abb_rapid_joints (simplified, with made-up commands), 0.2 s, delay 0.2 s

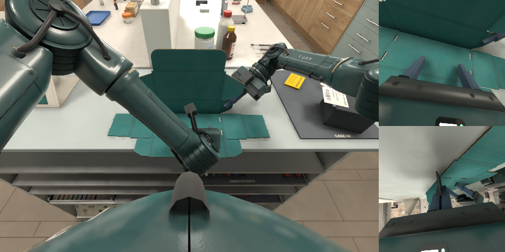R joints 83 25 -106 43 -29 85 -113, 544 -125 945, -34 70 -62, -87 -48 -7, 2. L joints 101 -5 -131 110 -143 80 -43, 454 -22 918, 81 0 -59, 0 -100 0, 80. Torso joints 424. Base. Head 0 50. Camera 104 0 1348, 65 0 -76, 0 -100 0
T_ROB_R: MoveAbsJ [83.2,24.6,-106.2,42.9,-29.1,85.4,-113.5], v10, fine, tool0;
T_ROB_R: g_MoveTo 2.4;
T_ROB_L: MoveAbsJ [100.9,-5.2,-131.1,110.4,-143.1,80.2,-42.9], v10, fine, tool0;
T_ROB_L: g_MoveTo 80.0;
Set_torso [424.4];
Set_base [0.0,0.0,0.0];
Set_head [0.0,49.9];

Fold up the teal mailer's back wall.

T_ROB_R: MoveAbsJ [80.8,16.4,-106.1,26.7,-28.1,95.5,-114.2], v400, fine, tool0;
T_ROB_R: g_MoveTo 30.4;
T_ROB_L: MoveAbsJ [99.8,-4.8,-131.7,109.4,-142.5,77.8,-43.5], v60, fine, tool0;
Set_torso [423.3];
Set_base [0.2,-0.1,0.0];
